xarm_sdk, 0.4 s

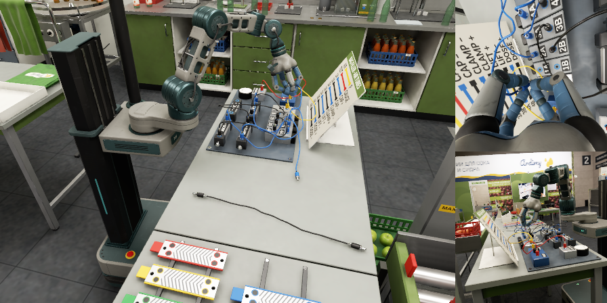R 620 205 1005, 36 -16 -92, -32 91 -28, 11, tips 0 -20 156, 10 0 152, 0 10 152, -19 0 156. Base. Camera 563 -1046 1584, -13 80 -59, 99 16 -1
arm.set_servo_cartesian([619.8, 204.7, 1005.3, -163.1, 16.1, -155.8])
arm.set_gripper_position(57)
arm.move_thumb(0.0, -19.6, 155.7)
arm.move_index(10.3, 0.0, 151.9)
arm.move_middle(0.0, 10.2, 151.7)
arm.move_ring(-18.5, 0.0, 155.6)
base.move(0.0, 0.0, 0.0)

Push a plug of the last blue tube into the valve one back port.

arm.set_servo_cartesian([620.2, 206.1, 980.2, -155.6, 22.7, -155.1])
arm.set_gripper_position(0)
arm.move_thumb(0.0, -11.0, 152.4)
arm.move_index(6.3, 0.0, 149.9)
arm.move_middle(0.0, 6.2, 149.7)
arm.move_ring(-4.9, 0.0, 149.2)
